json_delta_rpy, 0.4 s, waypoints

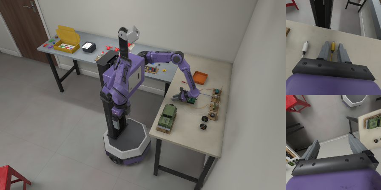R 354 -476 1262, 0 0 -100, 0 100 0, 94. L 389 244 799, -79 -13 -60, -17 99 1, 31. Base. Camera 785 -1008 2134, -35 61 -71, 87 50 0

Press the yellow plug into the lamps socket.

{"right": {"position": {"x": 0.0, "y": 0.3, "z": 0.1}}, "left": {"position": {"x": 0.0, "y": 0.1, "z": -0.2}, "grip": 0.00}, "base": {"forward": -0.1, "left": 0.0, "turn_left": 0.0}}
